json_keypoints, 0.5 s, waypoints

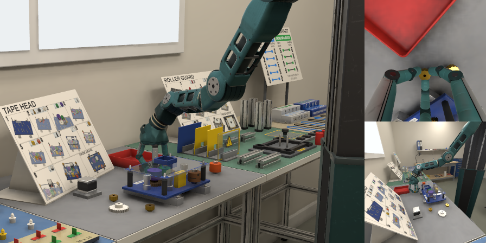R 429 -362 868, 0 0 -100, -95 30 0, 19, tips 0 -19 151, 14 8 151, -16 9 151. Base. Camera 201 1552 1401, 7 -98 -19, -100 -8 3
{"arm": {"points": [429.6, -362.0, 988.2, 448.0, -368.1, 868.2, 410.7, -356.2, 868.2], "thumb": [0.0, -18.6, 151.3], "index": [14.3, 8.3, 151.3], "middle": [-16.0, 9.2, 151.2]}, "base": [0.0, 0.0, 0.000]}

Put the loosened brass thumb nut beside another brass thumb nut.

{"arm": {"points": [429.5, -362.1, 987.3, 451.3, -369.3, 867.3, 407.3, -355.3, 867.3], "thumb": [0.0, -21.4, 151.6], "index": [17.1, 9.7, 151.6], "middle": [-19.6, 11.2, 151.7]}, "base": [0.2, 0.0, 0.000]}
